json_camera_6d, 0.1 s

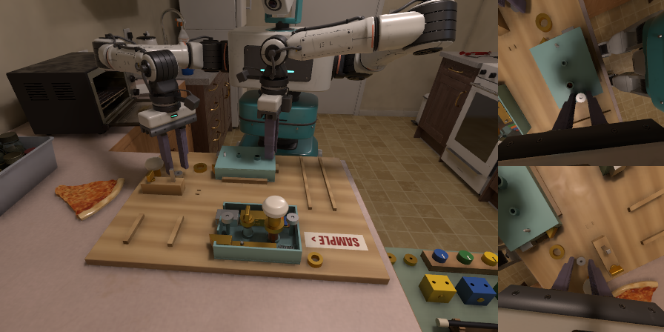R -192 3 706, 0 84 54, -66 40 -63, 34. L 61 -41 731, 0 85 53, 30 -51 81, 28. Base. Camera 1331, 0 -85 -53
{"right": {"position": [-0.192, 0.003, 0.706], "rotation": [0.748, 0.357, -0.559, -0.663, 0.399, -0.633], "gripper": 0.034}, "left": {"position": [0.061, -0.041, 0.731], "rotation": [-0.954, -0.158, 0.254, 0.299, -0.508, 0.808], "gripper": 0.028}, "base": [0.000, 0.000, 0.000]}

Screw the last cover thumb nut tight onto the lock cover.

{"right": {"position": [-0.192, 0.003, 0.706], "rotation": [0.748, 0.357, -0.559, -0.663, 0.399, -0.633], "gripper": 0.034}, "left": {"position": [0.061, -0.041, 0.731], "rotation": [-0.984, 0.096, -0.147, -0.175, -0.524, 0.834], "gripper": 0.028}, "base": [0.000, 0.000, 0.000]}
